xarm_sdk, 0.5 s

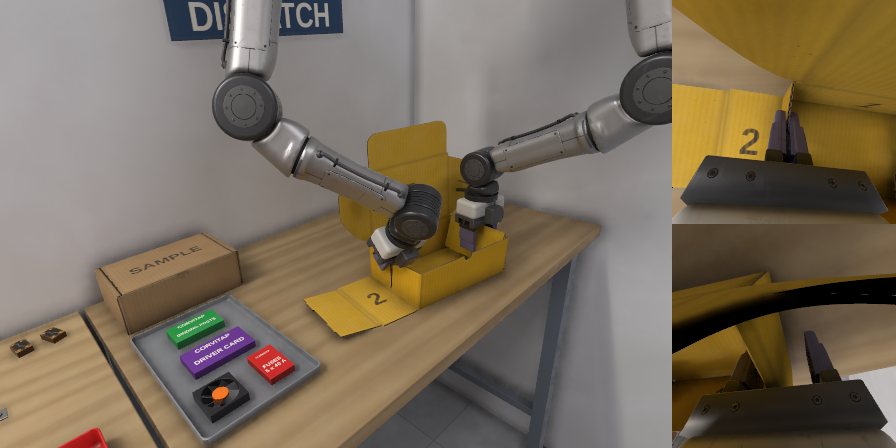R 161 -115 895, 0 1 -100, 61 -79 -1, 49. L 35 93 915, 50 37 -79, 60 -80 1, 2. Base. Camera -725 72 1321, 91 14 -39, 12 -99 -6
right.set_servo_cartesian([160.8, -115.0, 894.9, -179.5, 0.0, 37.8])
right.set_gripper_position(439)
left.set_servo_cartesian([34.5, 93.1, 914.7, 179.4, -38.0, 37.5])
left.set_gripper_position(18)
base.move(0.0, 0.0, 0.0)

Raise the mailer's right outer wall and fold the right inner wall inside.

right.set_servo_cartesian([154.9, -108.3, 895.6, -180.0, -0.1, 37.8])
right.set_gripper_position(65)
left.set_servo_cartesian([33.9, 96.5, 912.5, 180.0, -38.7, 37.5])
left.set_gripper_position(0)
base.move(-0.2, 0.0, 0.0)
